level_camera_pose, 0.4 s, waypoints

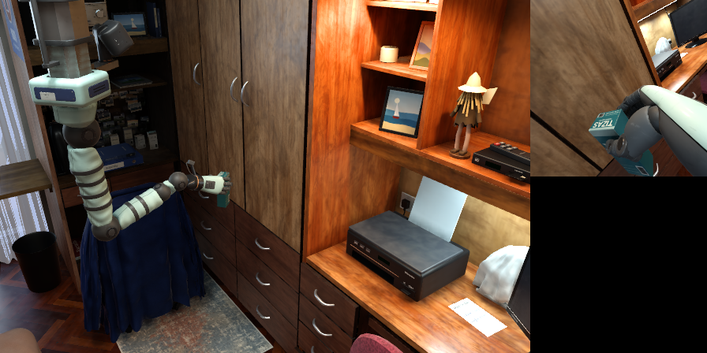R -189 855 1759, 24 42 87, 96 0 -27, 35, tips 15 21 124, 23 70 126, 5 71 125, -13 70 122, -32 66 109. Base. Camera 1146, 0 43 90, 100 0 0
R453714690524542587596500473035t500500500i500500500m500500500r500500500l500500500 B500500500

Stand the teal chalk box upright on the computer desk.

R453714690525542588596500473021t501514497i499493499m500496499r501496500 B462495477
